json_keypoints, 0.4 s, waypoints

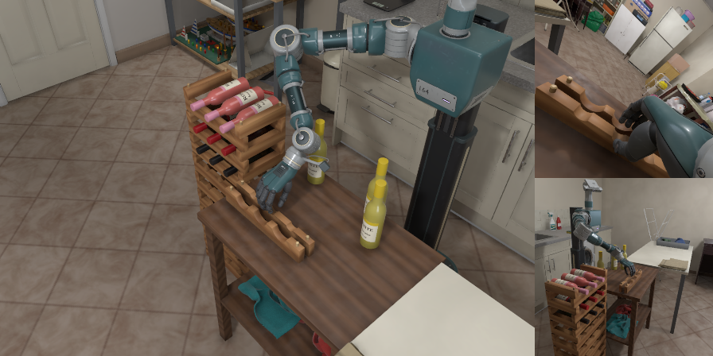R 556 -167 77, 17 0 -99, 99 0 17, 30, tips 15 25 124, 21 70 126, 4 69 125, -12 70 122, -28 72 109. Base. Camera 1253 636 1146, -48 -57 -67, -76 65 -1
{"arm": {"points": [535.9, -166.9, 195.0, 531.4, -167.3, 72.5, 580.5, -167.2, 80.8], "thumb": [14.6, 24.8, 124.1], "index": [21.0, 69.6, 125.7], "middle": [3.7, 69.4, 125.0], "ring": [-12.4, 70.2, 121.6], "little": [-27.8, 72.0, 109.2]}, "base": [0.0, 0.0, 0.000]}

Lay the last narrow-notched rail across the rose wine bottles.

{"arm": {"points": [535.3, -166.1, 157.7, 530.6, -166.5, 35.2, 580.1, -166.4, 43.6], "thumb": [14.7, 24.3, 124.2], "index": [21.0, 69.2, 125.2], "middle": [3.7, 69.7, 125.0], "ring": [-12.4, 70.7, 121.6], "little": [-27.7, 72.6, 109.2]}}
